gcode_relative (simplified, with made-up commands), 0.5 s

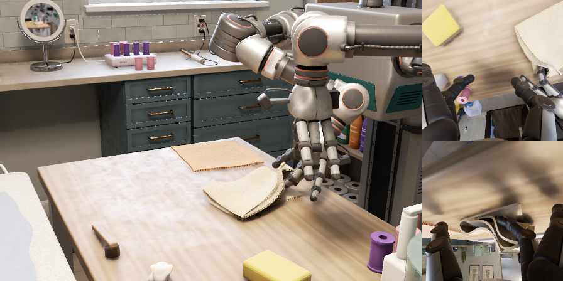R 391 147 26, 60 -14 -79, 25 97 2, 89, tips 0 -91 136, 23 101 131, 0 15 147, -23 46 147. L 496 343 157, 0 0 -100, -36 -93 0, 68, tips 0 44 145, 23 -103 129, 0 -42 146, -23 -103 129. Base. Camera 1076 1087 506, -43 -84 -32, -89 45 1

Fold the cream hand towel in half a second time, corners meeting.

T1 G91 G1 X1.3 Y-11.8 Z16.4
T2 G91 G1 X0.0 Y0.0 Z0.0 A0.0 B0.0 C0.0 S67.9
